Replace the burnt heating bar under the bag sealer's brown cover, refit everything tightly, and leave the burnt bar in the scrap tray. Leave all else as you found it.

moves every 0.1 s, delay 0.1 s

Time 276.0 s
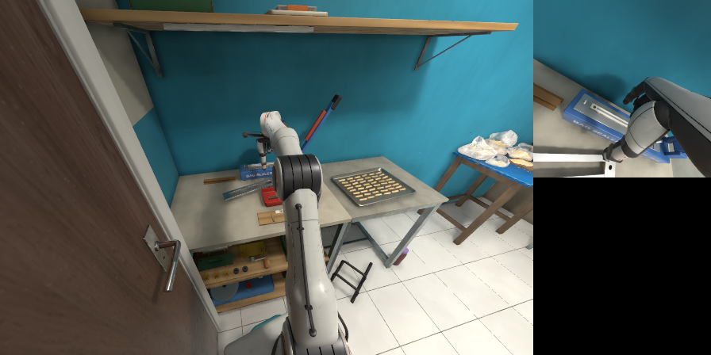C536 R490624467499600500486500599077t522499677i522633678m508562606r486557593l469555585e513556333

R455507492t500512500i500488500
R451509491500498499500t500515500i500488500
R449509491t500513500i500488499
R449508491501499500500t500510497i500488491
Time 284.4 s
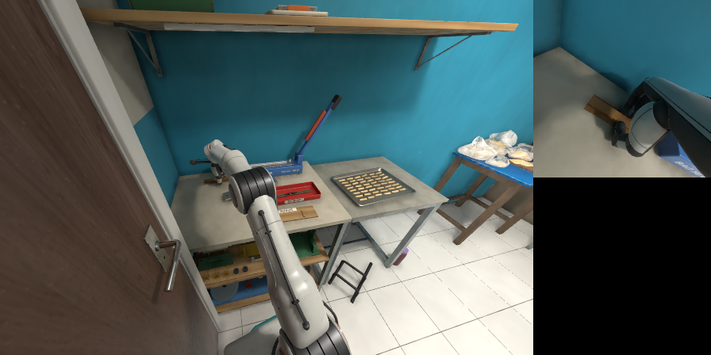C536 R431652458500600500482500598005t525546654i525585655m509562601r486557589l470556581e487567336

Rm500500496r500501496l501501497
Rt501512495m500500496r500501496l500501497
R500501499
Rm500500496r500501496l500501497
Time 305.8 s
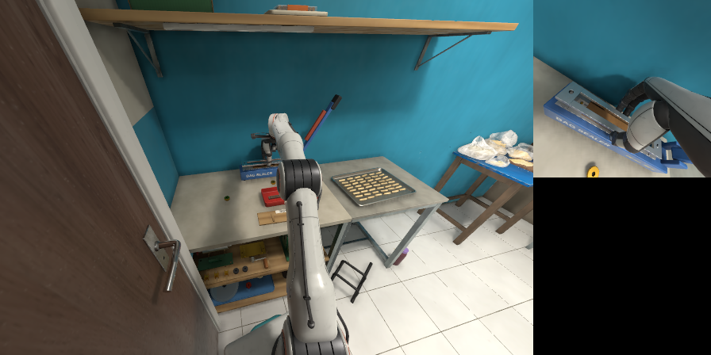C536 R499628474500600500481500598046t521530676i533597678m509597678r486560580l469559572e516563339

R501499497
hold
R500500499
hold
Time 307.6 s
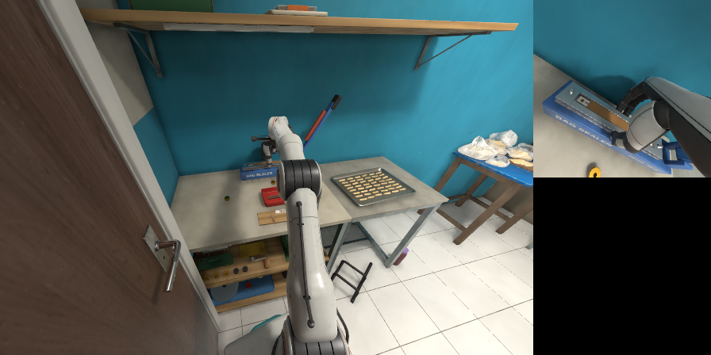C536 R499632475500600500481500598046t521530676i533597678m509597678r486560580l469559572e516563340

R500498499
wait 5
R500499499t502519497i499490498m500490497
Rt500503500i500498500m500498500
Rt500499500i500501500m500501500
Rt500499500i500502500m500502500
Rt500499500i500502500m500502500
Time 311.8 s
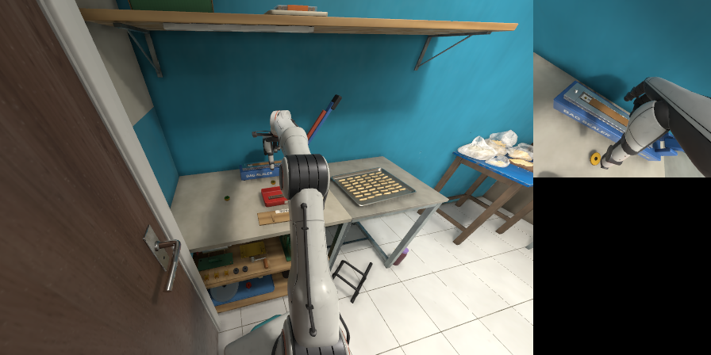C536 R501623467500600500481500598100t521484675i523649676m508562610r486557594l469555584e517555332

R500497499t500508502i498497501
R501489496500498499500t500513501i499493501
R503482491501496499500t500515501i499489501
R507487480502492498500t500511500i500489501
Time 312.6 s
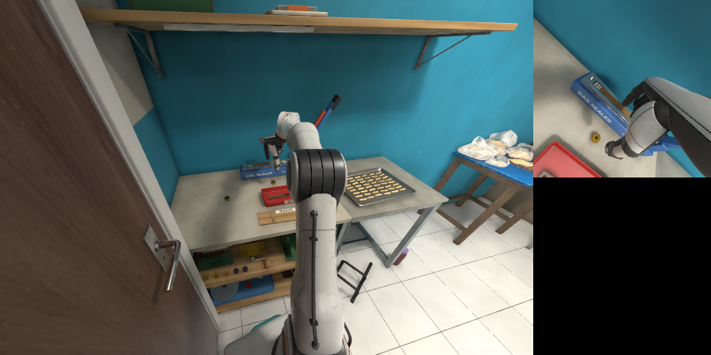C536 R505620456506600505463498593067t521507677i521628678m508561605r486557594l469555584e519546321

R511515467503483495500t500510500i500489500
R507516476502483495500t500509500i500489500
R503516484502483495500t500509500i500488500
R499516495502483495500t500509500i500488500
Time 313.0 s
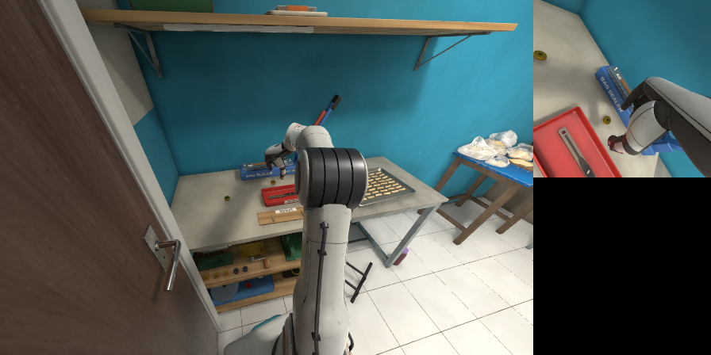C536 R510627443512598513440497580046t521520677i521614678m508561605r486557594l469555584e521540311

R495516504502483496500t500509500i500489500
R492515513502485496500t500508500i500494500
R490512517502488497500t500503500i500496500
R491507515501492498500t500499500i500499500
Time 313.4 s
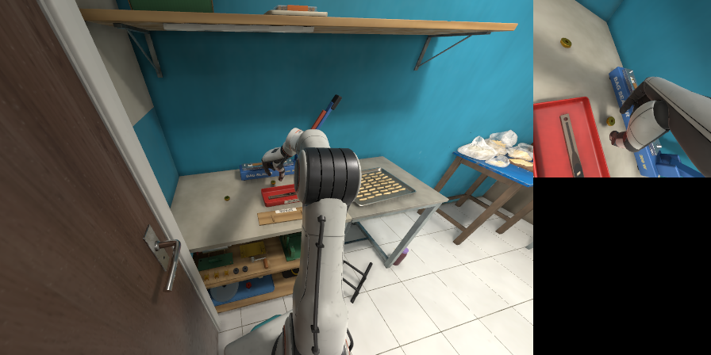C536 R508634444515597520422499563030t521530677i522602678m508561605r486557594l469555584e522543316

R494504511501495499500t501505499i501491499m500501499r500500499l501500499
R497501506501497500500t500502500i500498500m500501501r500501500l501500500
Rt500507499i500493499m500500499r500500499l501500499
Rt500499500i499503500m500500501r500500501l500500501
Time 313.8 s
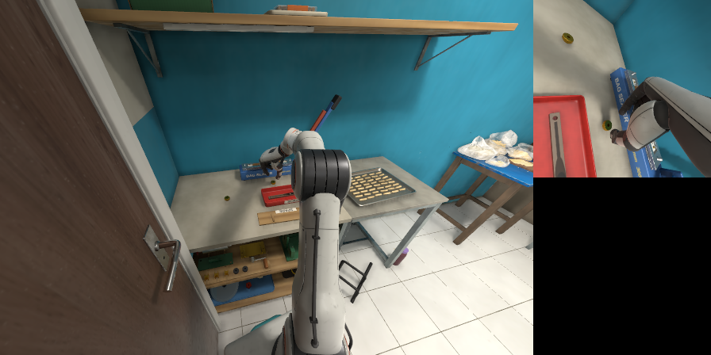C536 R505637450515596522416501555024t522534676i522597678m509562604r486557593l470555584e522547322

Rt500499500
hold
hold
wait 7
R501505498
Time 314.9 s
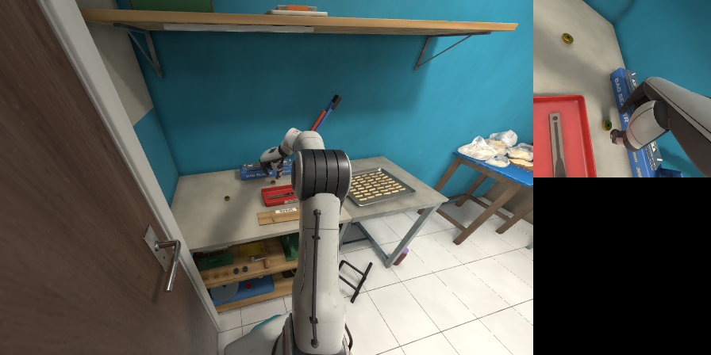C536 R505637450515596523416500555025t521534676i522599678m509562605r486557594l470555585e522547322

R502512497
R502518497
R501519497
R501515498
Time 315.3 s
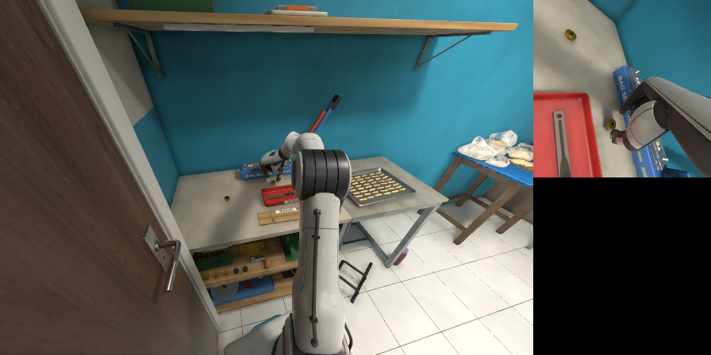C536 R506642449515596522416500555025t521534676i522599678m509562605r486557594l470555585e522547323

R501508499
R500503499
hold
R500499499
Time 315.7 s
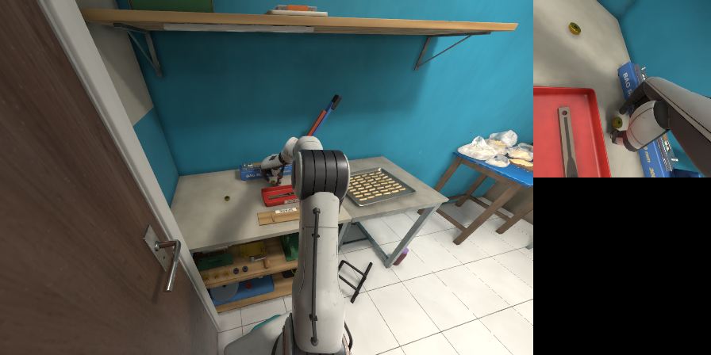C536 R506647449515596523416500555025t521534676i522599678m509562605r486557594l470555585e522548324

hold
Rt500502500i500498500
Rt500504500i500495500
Rt500504500
Rt500504500i500495500
Rt500503500i500495500
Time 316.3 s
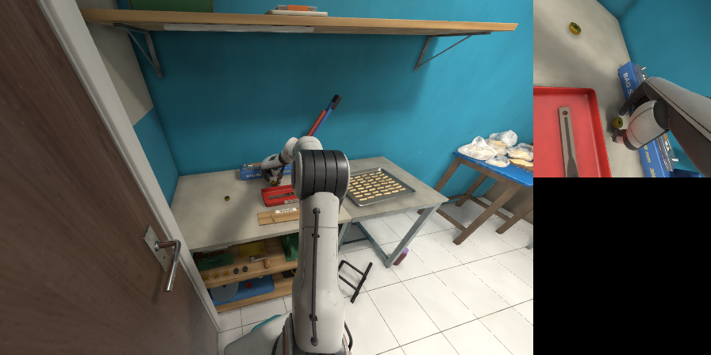C536 R506647449515596523416500555020t522538676i522595678m509562605r486557594l470555585e522548324

Rt500503500i500495500
Rt500503500i500495500
Rt500503500i500495500
Rt500504500i500495500
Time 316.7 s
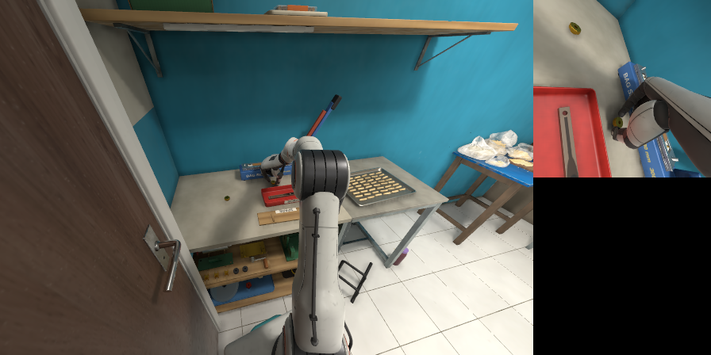C536 R506647449515596523416500555013t522541676i522590678m509562605r486557594l470555585e522548324

Ri500494500
Rt500499500i500499500
Rt500506498i501492497m500500499r500500498l500500498
Rt501515496i502486495m500500495r500500496l501500496
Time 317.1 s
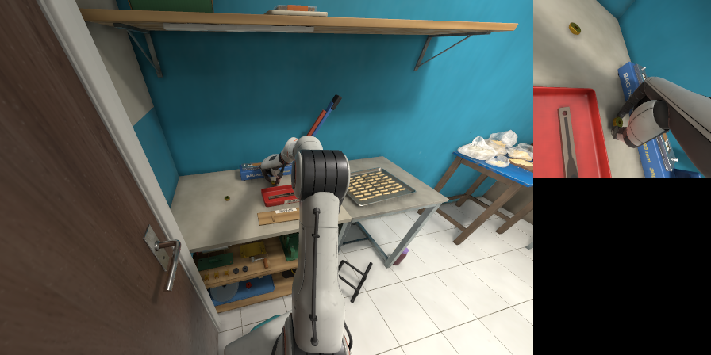C536 R506647449515596523416500555011t522541677i522587679m509562605r486557594l470555585e522548324

Rt502521494i503481493r500500496l501501496
Ri503483494m500500495r500500496l501501496
Ri503482494m500500496r500500496l501501496
Rm500500496r500500496
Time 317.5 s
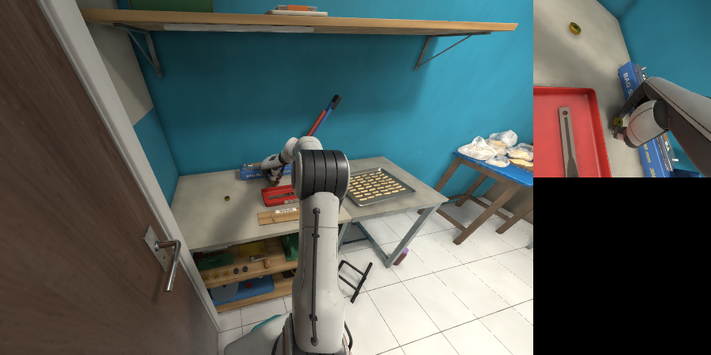C536 R506647449515596523416500555009t522543676i523585678m509562600r486557589l470556580e522548324

Rm500500496r500501496l501501497
Rm500500496r500501496l500501497
R500497499m500500496r499501496l500501497
R500491499m500500496r499501496l500501497
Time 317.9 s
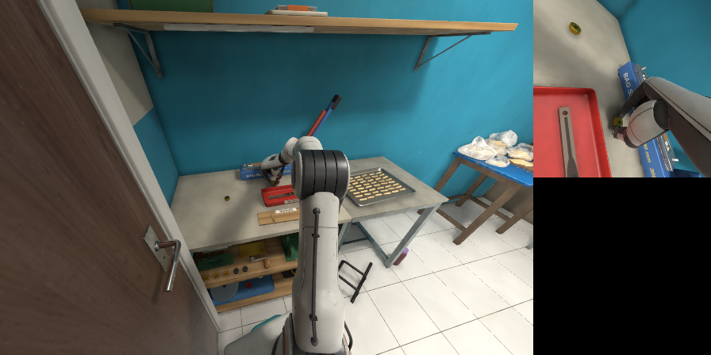C536 R506647449515596523416500555009t522544676i523585678m509562595r487558584l470558576e522548324

R501482500500501500500m500500496
R504473504500504500500m500501496r500502498l500501498
R507467509500507500500
R512469515500511499500
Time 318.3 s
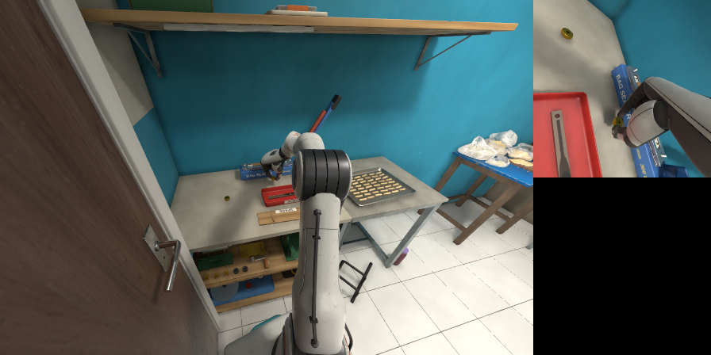C536 R507638450516596522419500558009t522544676i523585678m509563590r486559581l469559573e522547322

R516474521500515499500i502482494m500501499r499502498
R517480524500517500500
R518482524501517500500
R518483524501517499500
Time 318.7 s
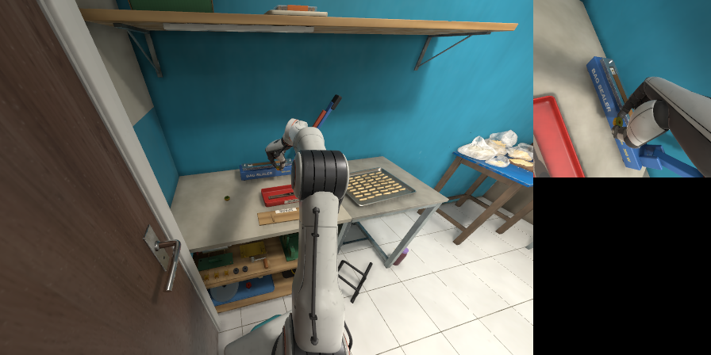C536 R514628459520596517434500575009t522544676i522585678m509564589r485561580l469559572e522548324

R518483524501517499500
R518485523501517499500
R518484524501517499500
R518484524501517499500
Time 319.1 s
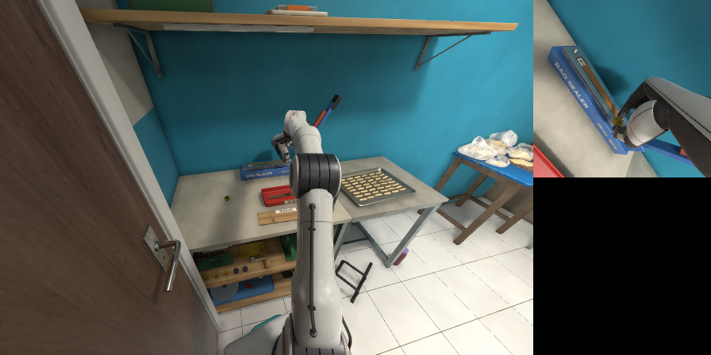C536 R523621470524596511455501590010t522544676i522585678m509564588r485561579l469559572e522554331

R518486523501516498500
R515496520501514498500
R511505516501511499500
R506511509501506499500
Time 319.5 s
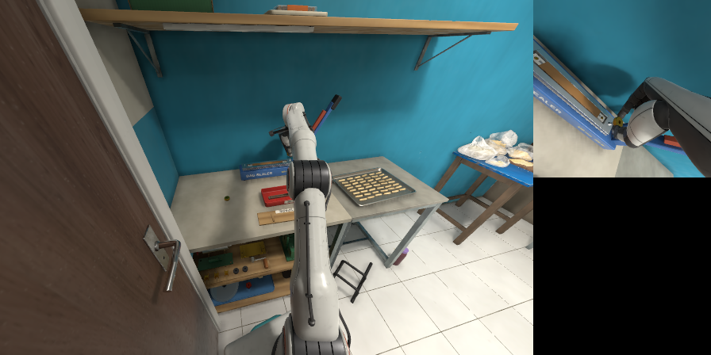C536 R530618479526596506477501597010t522544676i522585678m509564588r485561579l469559572e522564340

R502511503501502499500
R500506500
hold
hold
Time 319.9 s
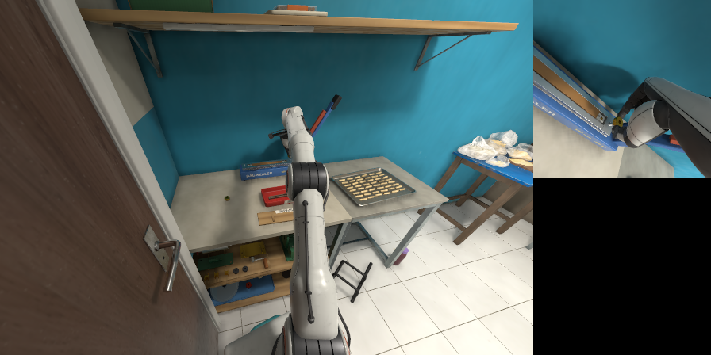C536 R532621481527596505481500598010t522544676i522585678m509564588r485561579l469559572e522567343

hold
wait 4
R500500498
R500502498
R500504498
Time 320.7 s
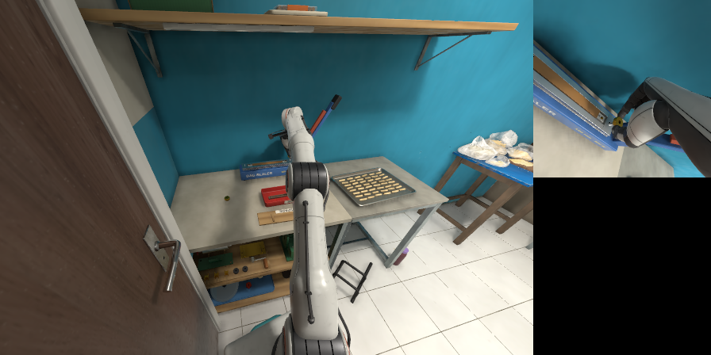C536 R531622481527596505480500598010t522544676i522585678m509564588r485561579l469559572e522566343

R500505498
R500504498
R500504499
R500504499
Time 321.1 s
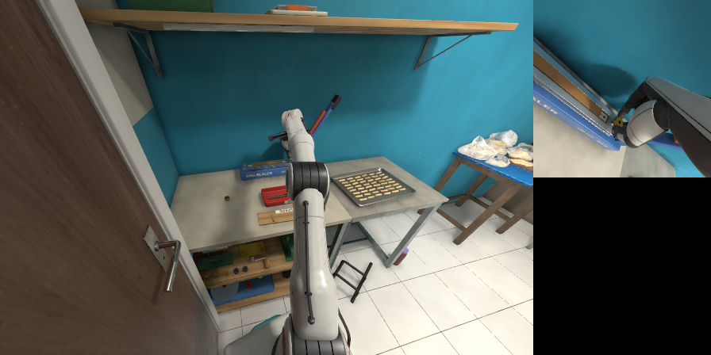C536 R532624480527596505480500598010t522544676i522585678m509564588r485561579l469559572e522566342

R500505499
R500504499
R500504499
R500503499
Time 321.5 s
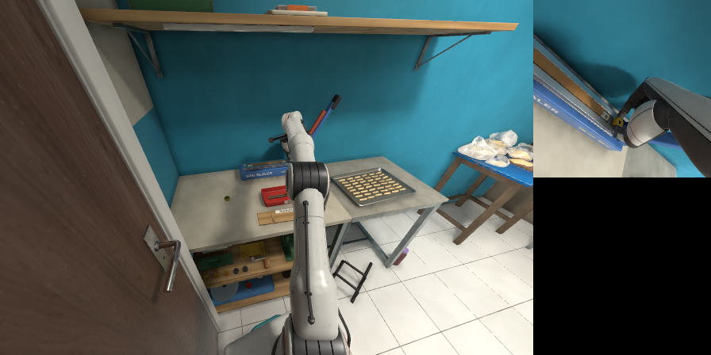C536 R532626480527596505480500598009t522544676i522585678m509564588r485561579l469559572e522566342

R500499499
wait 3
R499499499
hold
Rt502517495i502485495
Rt501507498i501494498
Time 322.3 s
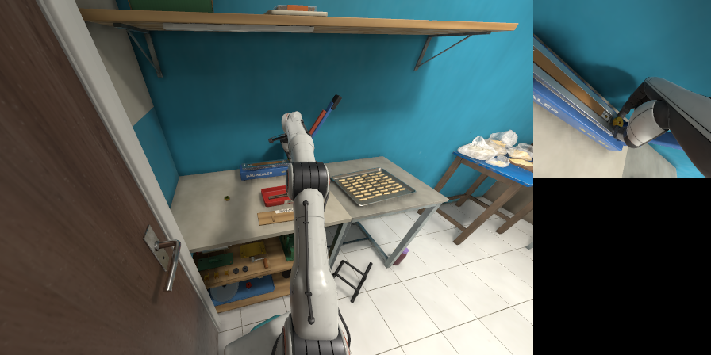C536 R532627481527596505480500598010t521543676i522585678m509564588r485561579l469559572e522566342

Rt500499500i500501500
Rt500499500i500501500
Rt500498500i500502500
Rt500498500
R500499498t500496500i499505500m500500501r500500501l500500501
Rt500493500i499509500m500500503r501496504l500499502
Rt500495500m500498510r500497509l501497508
Rt501498500i500505500m500499507r500498506l501498505
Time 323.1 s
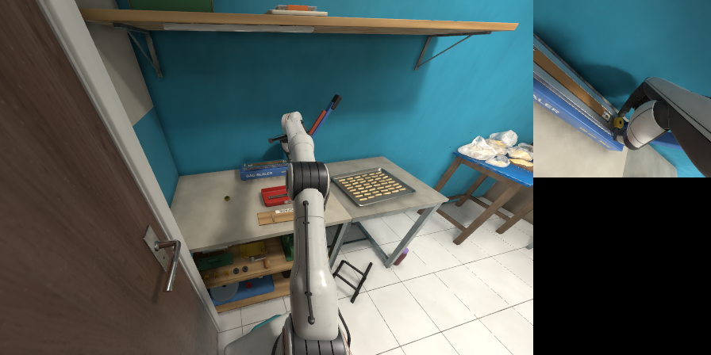C536 R532627480527596505480500598019t521538676i522592678m509564590r486560581l469559573e522566342

Ri500502500m500499510r500499504l501497505
Rm500501505r500500503l501498504
Rm499501505
Rm499500503r500500503
